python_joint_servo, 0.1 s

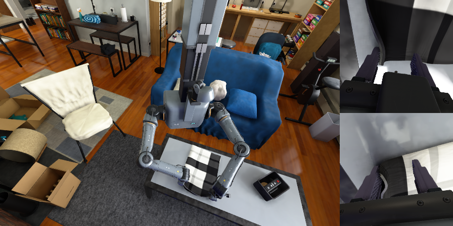R joints 77 17 -107 92 -67 -4 105, 388 -36 29, -15 9 -98, -85 49 17, 59. L joints 86 17 -122 69 -66 12 24, 518 188 30, -15 8 -99, -85 49 17, 61. Torso joints 415. Base. Camera 774 -251 1310, -66 12 -74, 11 99 5
right.servo_j([1.336, 0.295, -1.872, 1.614, -1.165, -0.071, 1.826])
right.gripper.move(0.059)
left.servo_j([1.498, 0.297, -2.136, 1.202, -1.150, 0.205, 0.415])
left.gripper.move(0.061)
torso.move(0.415)
base.move(0.000, 0.000, 0.000)

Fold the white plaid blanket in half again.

right.gripper.move(0.019)
left.servo_j([1.498, 0.300, -2.136, 1.205, -1.149, 0.204, 0.415])
left.gripper.move(0.021)
